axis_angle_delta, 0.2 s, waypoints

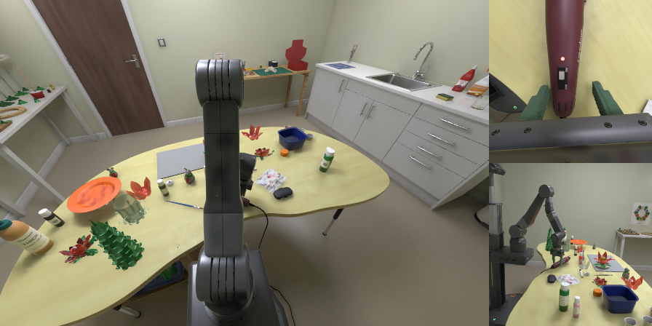R 442 -108 49, 6 12 -99, 90 -43 0, 64. Base. Camera -86 -18 738, 73 -15 -66, -20 -98 0

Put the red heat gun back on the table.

position: 0.4 0.0 2.2; rotation: 0.00 0.98 0.21 0.1; gripper: 2.4
base: 0.0 0.0 0.0
